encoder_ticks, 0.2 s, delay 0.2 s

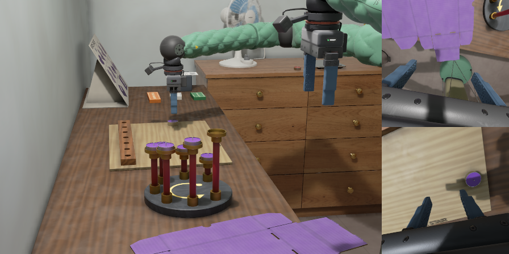R joints 91 69 -93 98 -90 87 -149, 760 -517 91, -1 1 -100, -2 -100 -1, 56. L joints 109 67 -82 133 112 -103 68, 518 291 325, 0 0 -100, 0 -100 0, 110. Torso joints 577. Base. Camera 843 1270 548, -8 -96 -28, -100 8 0
3081,2829,988,3167,1027,3040,353,56,3288,2815,1110,3556,3327,876,2824,110,577,0,0,2048

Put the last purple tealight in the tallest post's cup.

3071,2857,966,3114,1016,3008,270,56,3288,2815,1110,3555,3328,875,2824,110,576,0,0,2048
